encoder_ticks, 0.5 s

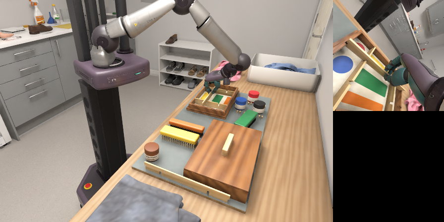R joints -49 65 -4 67 -145 -86 3, 315 425 866, -21 28 -94, -92 -39 9, 0, tips 15 39 124, 24 53 125, 6 54 125, -10 43 56, -22 42 51. Torso joints 730. Base. Camera 963 -409 1359, -66 55 -51, 64 77 0
1486,2793,1998,2805,396,1073,2081,0,15,39,124,24,53,125,6,54,125,-10,43,56,-22,42,51,730,0,0,2048

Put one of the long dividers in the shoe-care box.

1487,2801,1997,2800,396,1074,2079,0,16,53,119,22,46,123,5,47,121,-10,43,56,-22,42,51,730,0,0,2048
